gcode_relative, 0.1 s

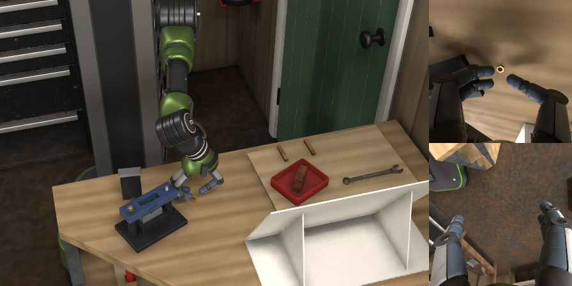R 661 -198 184, 0 0 -100, 100 0 0, 126, tips 0 -75 146, 12 74 147, -12 74 147. L 484 302 23, 5 -13 -99, -34 93 -14, 18, tips 0 18 129, 12 -17 131, -12 -17 130. Base. Camera 1667 448 1285, -74 -6 -67, -8 100 0

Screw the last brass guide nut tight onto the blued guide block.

T2 G91 G1 X0.0 Y0.0 Z0.0 A0.0 B0.0 C0.0 S18.5
